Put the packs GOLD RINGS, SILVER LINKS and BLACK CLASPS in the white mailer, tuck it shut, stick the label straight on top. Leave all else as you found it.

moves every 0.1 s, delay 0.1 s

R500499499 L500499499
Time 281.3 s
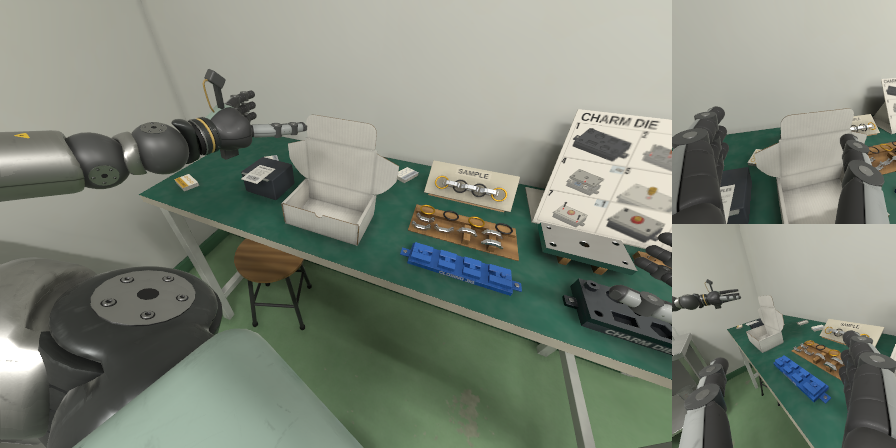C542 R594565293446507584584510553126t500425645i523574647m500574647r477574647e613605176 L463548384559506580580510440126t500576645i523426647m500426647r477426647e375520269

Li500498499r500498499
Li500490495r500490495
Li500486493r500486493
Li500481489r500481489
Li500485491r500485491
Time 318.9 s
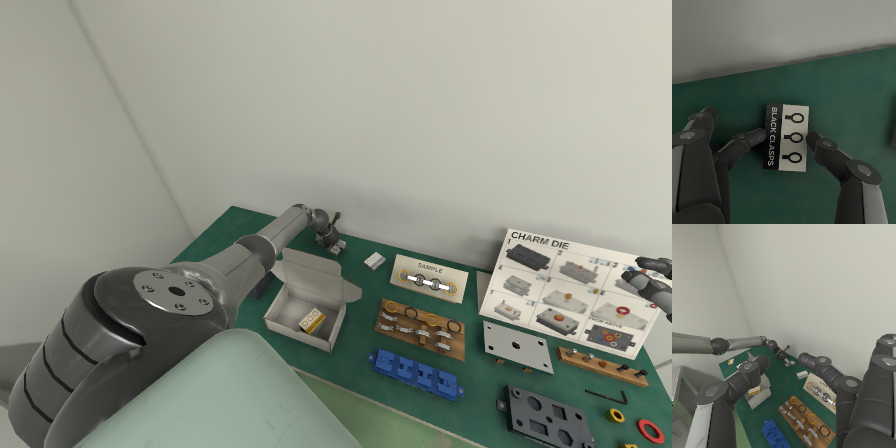C542 R594565293446507584584510553032t500474645i523601631m500524646r477601631e612605175 L495695429525590536582500443045t500534644i523421645m500472646r477417643e450607335

L499478498
L491468495
L477465489501500499500
L462472483501499499500
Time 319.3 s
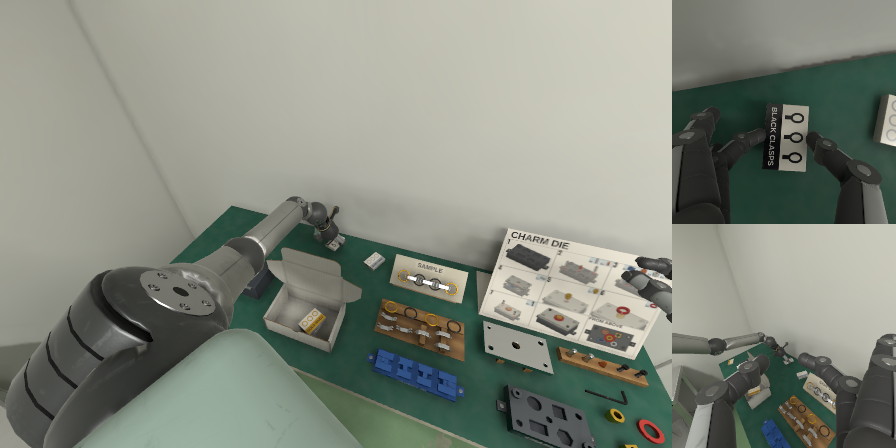C542 R594565292446507584584510553032t500474645i523601631m500524646r477601631e612605175 L492685427525590536582500443045t500534644i523422645m500472646r477421645e444607333

L449480478501499499500e447499482
L443486475502499498500e443495478
L441488474
L441488474501499499500
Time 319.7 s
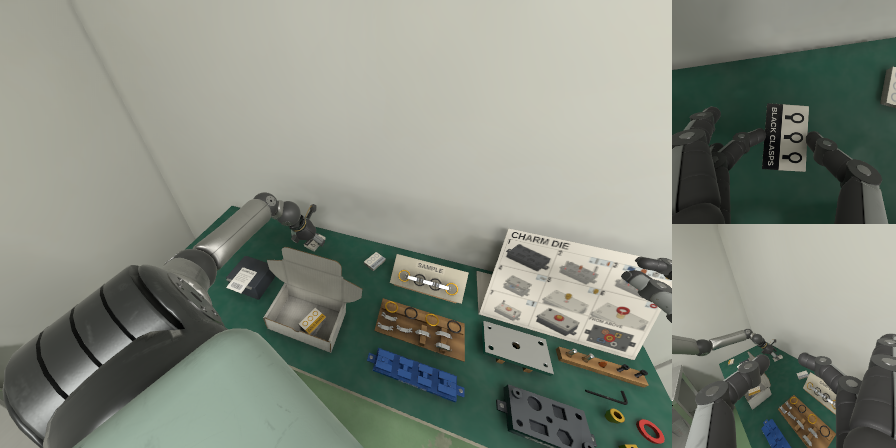C542 R594565293446507584584510553032t500474645i523601631m500524646r477601631e613605175 L471677418526588539583500444045t500534644i523422645m500472646r477421645e421608325

L442488474502499499500
L442488472502499498500
L443489471
L447490467501499499500
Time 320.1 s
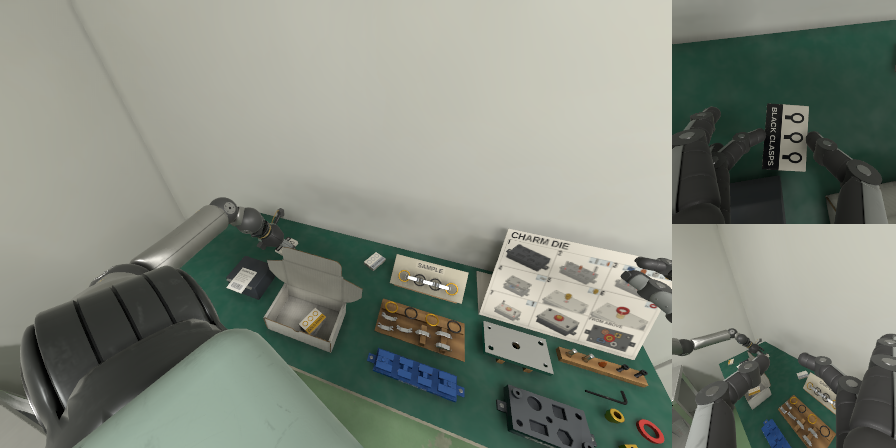C542 R594565293446507584584510553032t500474645i523601631m500524646r477601631e613605175 L446672407528587542583500445045t500534644i523422645m500472646r477421645e398602311

L452492460
L458494452501499500500
L465495446501499500500
L475497441
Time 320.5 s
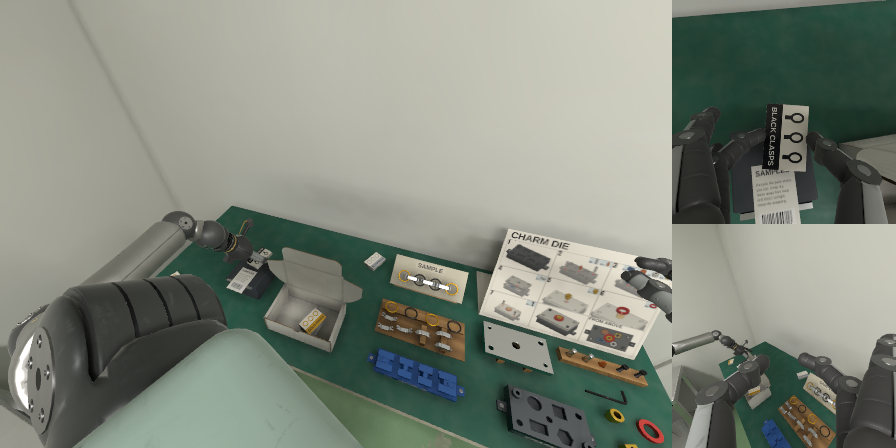C542 R594565293446507584584510553032t500474645i523601631m500524646r477601631e613605175 L427669389528586543584500446045t500534644i523422645m500472646r477421645e386600290

L488499439500499500500e500512439
L507500443500498500500e508517444
L529501450
L546500462
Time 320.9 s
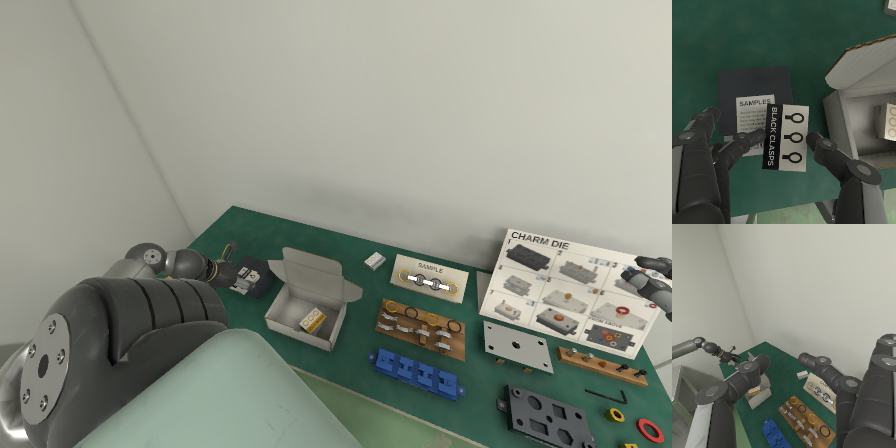C542 R595565293446507584584510553032t500474645i523601631m500524646r477601631e613605176 L425669365527585544585501448045t500534644i523422645m500472646r477421645e385605264

L555500472
L560500477500499500500
L559500478
L559500477
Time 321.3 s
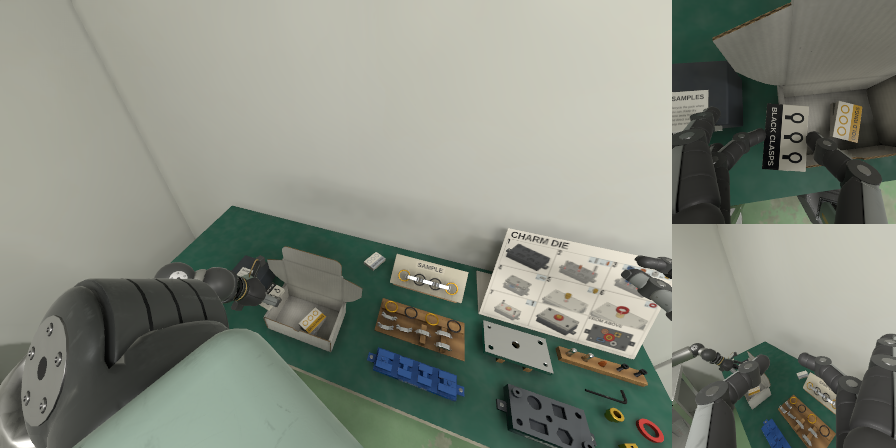C542 R595565293446507584584510553032t500474645i523601631m500524646r477601631e613605176 L449669352526586545586501449045t500534644i523422645m500472646r477421645e390611256

L558499478500500499500
L550499481
L540499485
L523500491
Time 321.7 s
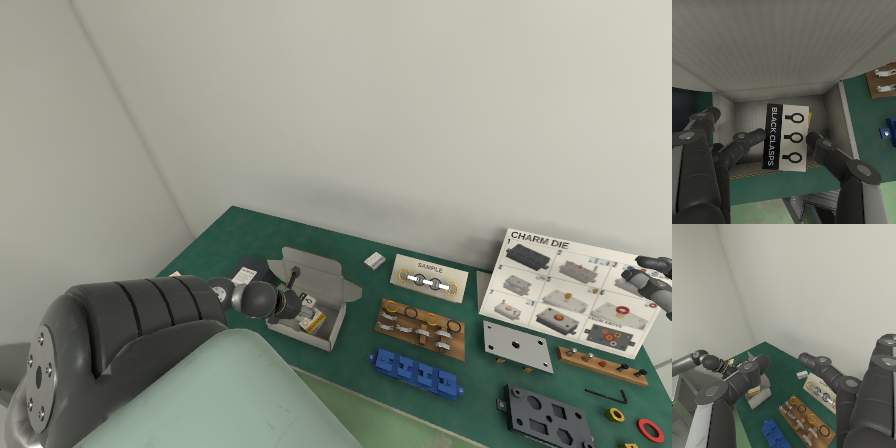C542 R594565293446507584584510553032t500474645i523601631m500524646r477601631e613605176 L472669344526586545586500449045t500534644i523422645m500472646r477421645e399620256

L509500496
hold
hold
hold
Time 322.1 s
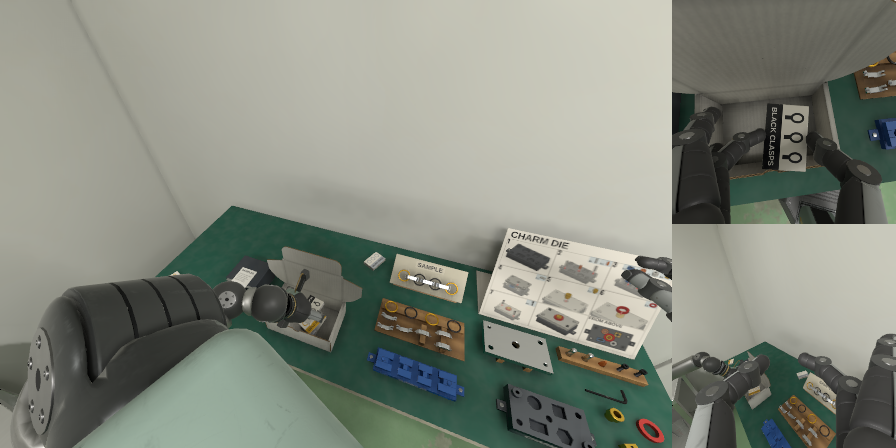C542 R594565293446507584584510553032t500474645i523601631m500524646r477601631e613605176 L476669342526586545586500449045t500534644i523422645m500472646r477421645e402623256

L499500500500499500500
hold
L499500500
hold
